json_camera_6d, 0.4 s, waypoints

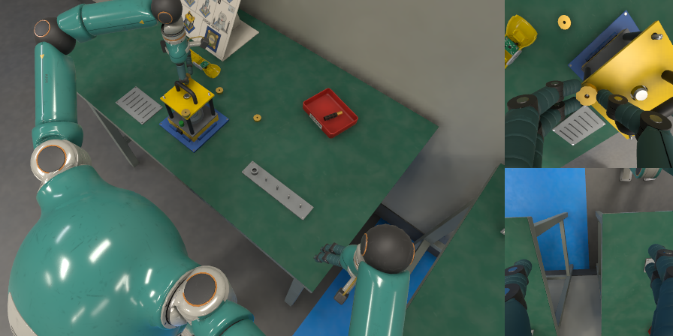R 202 223 740, 2 44 90, -76 -57 30, 126, tips 0 -75 146, 12 74 147, -12 74 147. L -194 -271 1060, 3 45 89, 7 89 -45, 16, tips 0 17 145, 12 -16 146, -12 -16 146. Base. Camera 968, -2 -46 -89
{"right": {"position": [0.202, 0.223, 0.740], "rotation": [-0.648, 0.689, -0.326, -0.761, -0.573, 0.303], "gripper": 0.126, "thumb": [0.000, -0.075, 0.146], "index": [0.012, 0.074, 0.147], "middle": [-0.012, 0.074, 0.147]}, "left": {"position": [-0.194, -0.271, 1.060], "rotation": [0.997, -0.076, 0.007, 0.071, 0.890, -0.451], "gripper": 0.016, "thumb": [0.000, 0.017, 0.145], "index": [0.012, -0.016, 0.146], "middle": [-0.012, -0.016, 0.146]}, "base": [0.000, 0.000, 0.000]}

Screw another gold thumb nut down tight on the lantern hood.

{"right": {"position": [0.202, 0.223, 0.739], "rotation": [-0.648, 0.689, -0.326, -0.761, -0.573, 0.303], "gripper": 0.126, "thumb": [0.000, -0.075, 0.146], "index": [0.012, 0.074, 0.147], "middle": [-0.012, 0.074, 0.147]}, "left": {"position": [-0.193, -0.272, 1.061], "rotation": [0.684, -0.658, 0.313, 0.729, 0.604, -0.323], "gripper": 0.021, "thumb": [0.000, 0.020, 0.145], "index": [0.012, -0.019, 0.146], "middle": [-0.012, -0.019, 0.146]}, "base": [0.000, 0.000, 0.000]}
